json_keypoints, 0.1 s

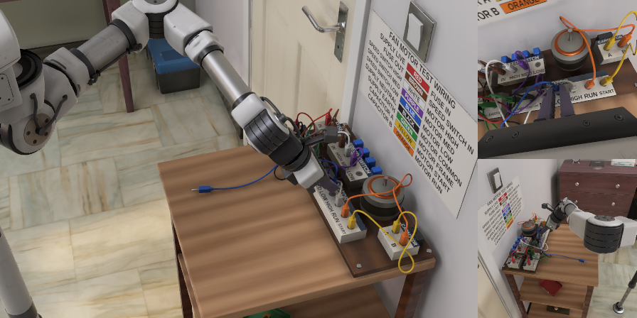R 746 -292 893, 60 -19 -77, -31 -95 0, 10. Base. Camera 80 -944 1802, 41 61 -68, 83 -56 -1
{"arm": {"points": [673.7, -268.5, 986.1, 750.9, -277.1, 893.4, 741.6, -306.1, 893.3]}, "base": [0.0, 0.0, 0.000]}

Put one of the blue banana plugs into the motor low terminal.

{"arm": {"points": [673.8, -268.5, 979.2, 749.4, -281.9, 886.4, 743.1, -301.4, 886.3]}}
